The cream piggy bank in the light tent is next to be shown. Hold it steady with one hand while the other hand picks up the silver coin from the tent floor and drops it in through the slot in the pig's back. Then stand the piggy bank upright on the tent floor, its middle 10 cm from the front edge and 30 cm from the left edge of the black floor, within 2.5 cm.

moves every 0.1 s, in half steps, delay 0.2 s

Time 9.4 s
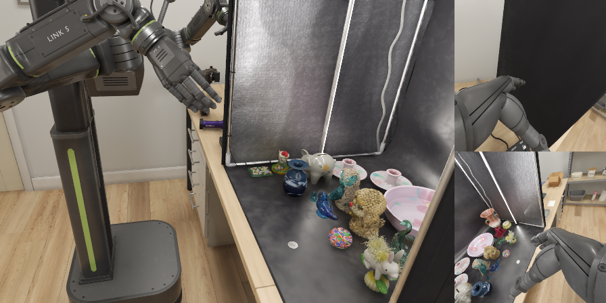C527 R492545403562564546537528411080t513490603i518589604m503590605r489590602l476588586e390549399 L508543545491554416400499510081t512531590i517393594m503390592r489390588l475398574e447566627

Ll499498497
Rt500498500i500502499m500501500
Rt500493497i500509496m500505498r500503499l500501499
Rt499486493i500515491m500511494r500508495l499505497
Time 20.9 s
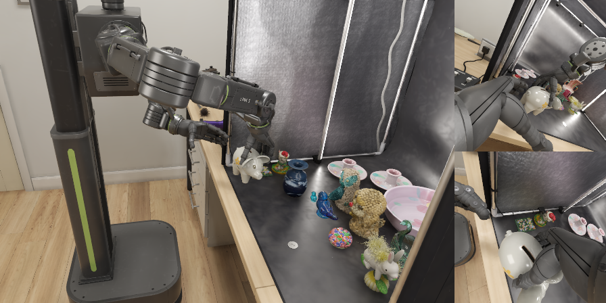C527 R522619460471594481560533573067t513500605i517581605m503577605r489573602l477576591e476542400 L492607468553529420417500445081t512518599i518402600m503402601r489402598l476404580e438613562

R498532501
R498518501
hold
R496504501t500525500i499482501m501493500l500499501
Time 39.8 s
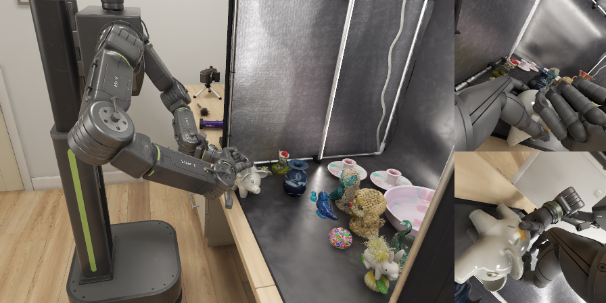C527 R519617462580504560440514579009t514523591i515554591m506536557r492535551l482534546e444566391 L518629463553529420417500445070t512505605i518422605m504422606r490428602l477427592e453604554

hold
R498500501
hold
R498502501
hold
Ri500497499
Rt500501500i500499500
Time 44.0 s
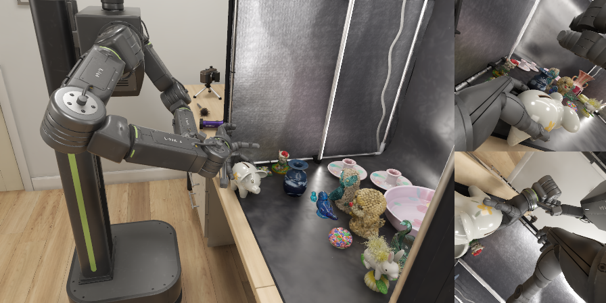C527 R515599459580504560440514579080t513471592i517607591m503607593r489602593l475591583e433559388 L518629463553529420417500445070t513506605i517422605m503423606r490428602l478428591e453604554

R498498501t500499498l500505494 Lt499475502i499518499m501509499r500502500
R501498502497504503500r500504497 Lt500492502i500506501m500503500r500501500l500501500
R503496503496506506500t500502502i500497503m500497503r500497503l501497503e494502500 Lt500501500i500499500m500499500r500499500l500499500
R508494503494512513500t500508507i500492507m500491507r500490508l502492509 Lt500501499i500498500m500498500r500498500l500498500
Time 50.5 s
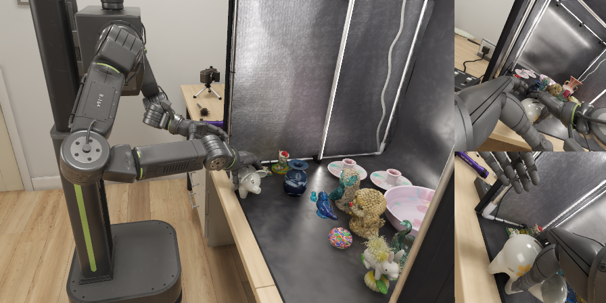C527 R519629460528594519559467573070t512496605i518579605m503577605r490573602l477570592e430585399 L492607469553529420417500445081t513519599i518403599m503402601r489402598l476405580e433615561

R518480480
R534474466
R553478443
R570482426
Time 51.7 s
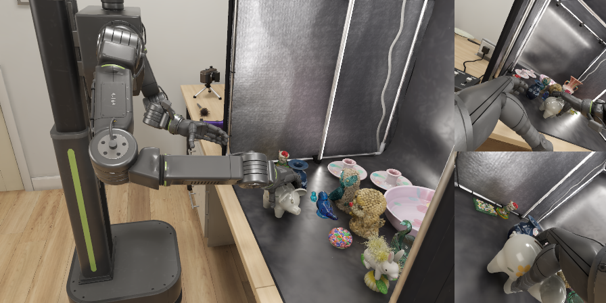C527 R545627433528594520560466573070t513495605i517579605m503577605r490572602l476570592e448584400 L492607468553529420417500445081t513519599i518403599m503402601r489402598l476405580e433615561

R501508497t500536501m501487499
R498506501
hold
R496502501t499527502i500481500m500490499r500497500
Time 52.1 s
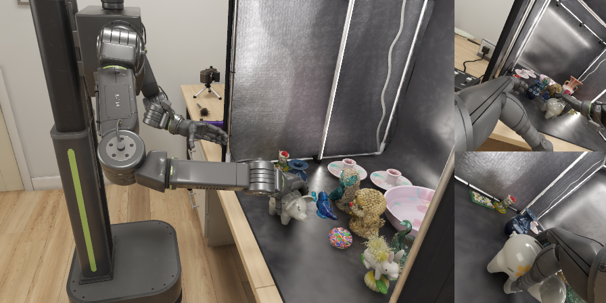C527 R547629431528594520560467573070t513495605i518579605m503577605r490572602l476570592e449585401 L492607469553529420417500445081t513519599i518403599m503402601r489402598l476405580e433615561

Rt500509502i500493501m500497500r500499500
Rt500499500i500501500m500501500r500501500
R498500501t500499499m500501500r500501500l500502500
Rt500498499i499501500m500501500r500502500l500503500
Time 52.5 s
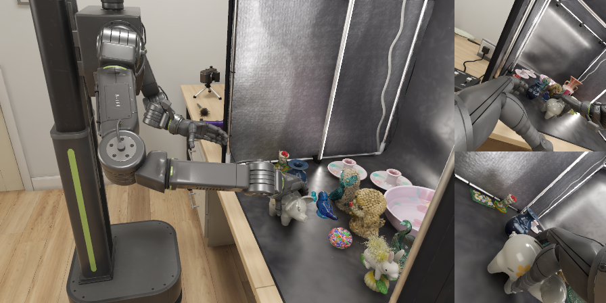C527 R547629431529594519560467573073t512494604i518580605m503578605r489573602l476570592e449585401 L492607469553529420417500445081t513519599i518403599m503402601r489402598l476405580e433615561

Rt500499499i499501500m500501500r500502500l500503500
Rt498493497i499505500m500507500r500507500l500506499
Rt501487493i500515495m500517496r500518499l500513495
Rt502486493m500516496r500521495l500517491
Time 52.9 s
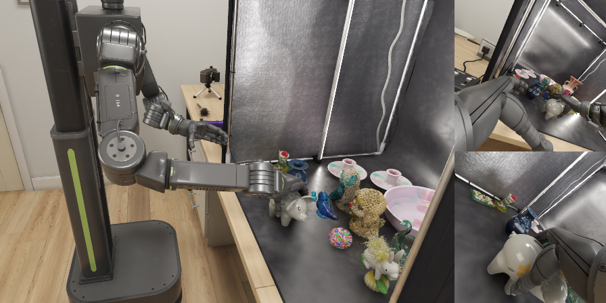C527 R547629431529594519560467573077t512491603i517583605m503580605r489575602l476574592e449585402 L492607468553529420417500445081t513519599i518403599m503402601r489402598l476405580e433615561

Rt498492495m500511496r500516495l501513492
Rt500498499
Rt500502501l500505497
Rt502503502
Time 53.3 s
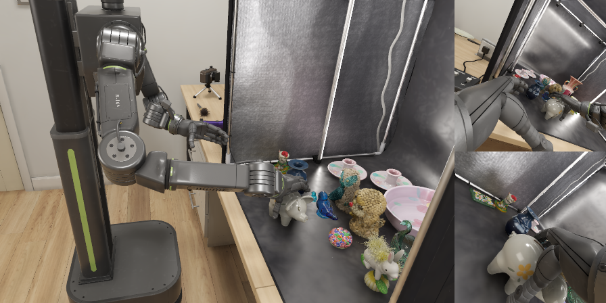C527 R547629431529594519560467573080t512477596i518597600m503597601r489597598l477589585e449585402 L492607468553529420417500445081t513519599i518403599m503402601r489402598l476405580e433615561

Rt503502502
Rt501501501l499503498
Rt499501500l499503498
R498496501
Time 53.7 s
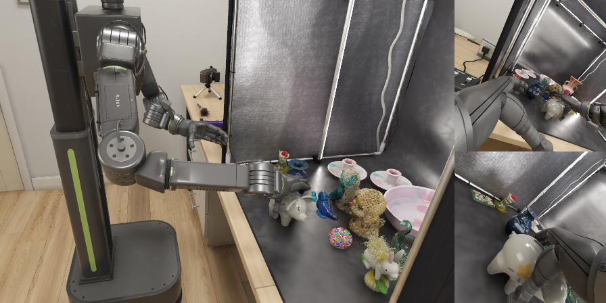C527 R547629431529594519560467573080t514481599i518597600m503598601r489598598l477592583e449585402 L492607469553529420417500445081t513519599i518403599m503402601r489402598l476405580e433615561

R498490501
R498480501l500501499
R496460501
R496440501
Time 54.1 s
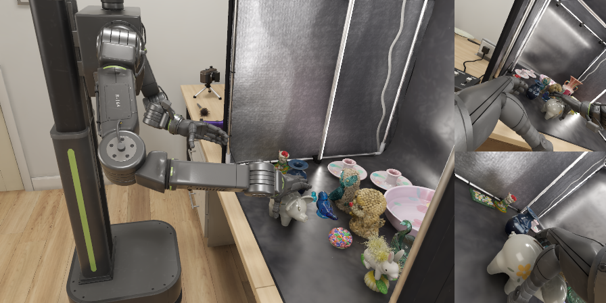C527 R547629431529594519560467573080t513482599i518597600m503598601r489598598l476595581e449585401 L492607469553529420417500445081t513519599i518403599m503402601r489402598l476405580e433615561

R494418502
R489404500e492456473
R471402496e474458471
R451408489e456470476
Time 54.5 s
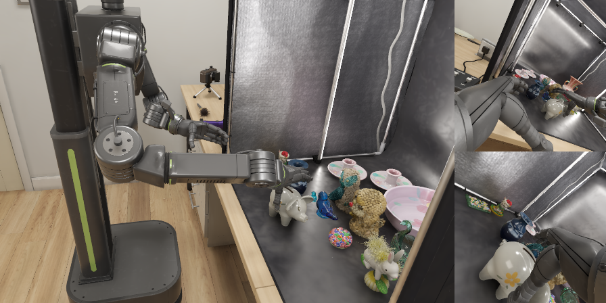C527 R546619431529594519560467573080t513482599i518597600m503598601r489598598l476594582e448578397 L492607469553529420417500445081t513519599i518403599m503402601r489402598l476405580e433615561

R430424486
R418442482
R425462484
R443476486
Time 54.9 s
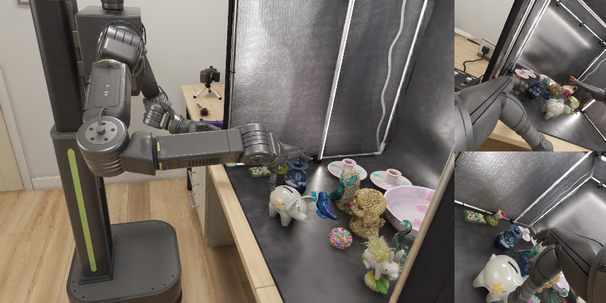C527 R539605429529594519560467573080t513482599i518597600m503598601r489598598l476594581e439575394 L492607469553529420417500445081t513519599i518403599m503402601r489402598l476405580e433615561

R467488491
R484494498
hold
hold
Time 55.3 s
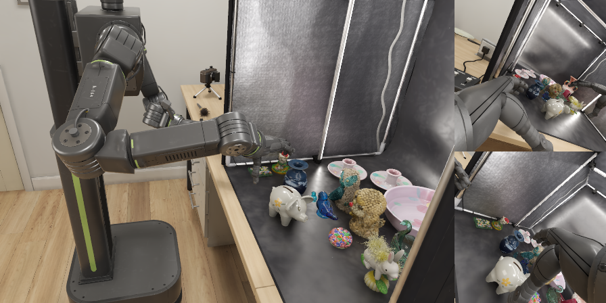C527 R530601427529594519560467573080t513482599i518597600m503598601r489598598l476594581e432577394 L492607469553529420417500445081t513519599i518403599m503402601r489402598l476405580e433615561

hold
hold
hold
hold
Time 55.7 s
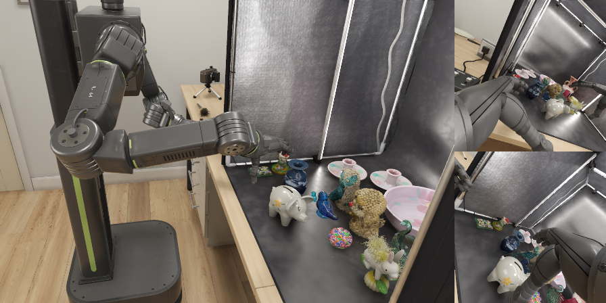C527 R530601427529594519560467573080t513482599i518597600m503598601r489598598l476594581e432577394 L492607469553529420417500445081t513519599i518403599m503402601r489402598l476405580e433615561

hold
hold
hold
hold
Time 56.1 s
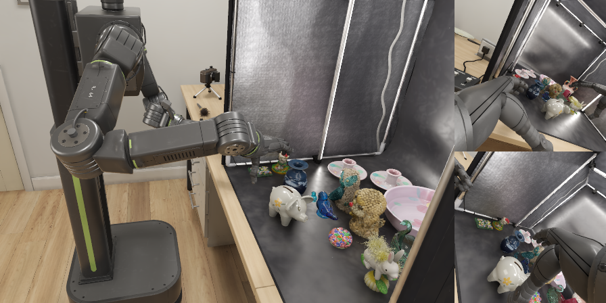C527 R530601427529594519560467573080t513482599i518597600m503598601r489598598l476594581e432577394 L492607468553529420417500445081t513519599i518403599m503402601r489402598l476405580e433615561

done
